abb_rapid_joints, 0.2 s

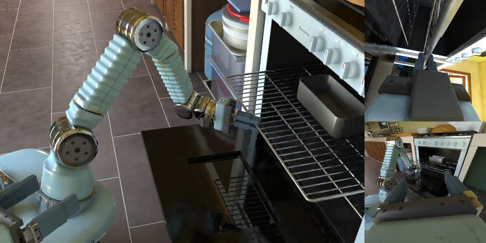R joints -2 -2 -3 118 67 81 57, 381 -63 799, -2 100 -7, 99 3 16, 94. L joints 62 17 -13 123 117 76 -72, 386 619 555, 97 23 -4, 4 1 100, 12. Torso joints 152. Camera 838 -296 1266, -51 64 -57, 78 62 -1
T_ROB_R: MoveAbsJ [-2.4,-2.3,-2.8,118.3,67.5,81.1,56.8], vmax, fine, tool0;
T_ROB_R: g_MoveTo 94.0;
T_ROB_L: MoveAbsJ [61.8,17.0,-12.7,122.9,116.6,76.0,-72.1], vmax, fine, tool0;
T_ROB_L: g_MoveTo 12.2;
Set_torso [152.5];

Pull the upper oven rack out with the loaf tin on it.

T_ROB_R: MoveAbsJ [-2.3,-2.4,-2.8,118.4,67.5,81.1,56.7], vmax, fine, tool0;
T_ROB_L: MoveAbsJ [63.0,13.1,-14.2,131.8,114.4,79.7,-76.3], vmax, fine, tool0;
T_ROB_L: g_MoveTo 0.0;
